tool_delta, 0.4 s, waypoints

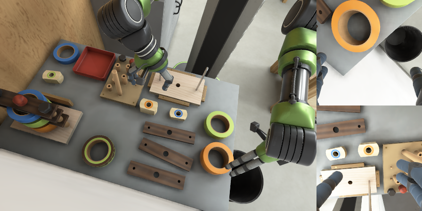R 1 491 309, -2 100 0, -97 -2 26, 85, tips 0 -51 146, 12 50 147, -12 50 147. L 325 573 80, -11 98 -13, 91 16 39, 126, tips 0 75 145, 12 -74 147, -12 -74 147. Base. Camera 1521, 5 91 42, 100 -6 0

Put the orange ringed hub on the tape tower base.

R502498660500500500501t500500500i500501500m500501500 L500499500500500500500 B500500500
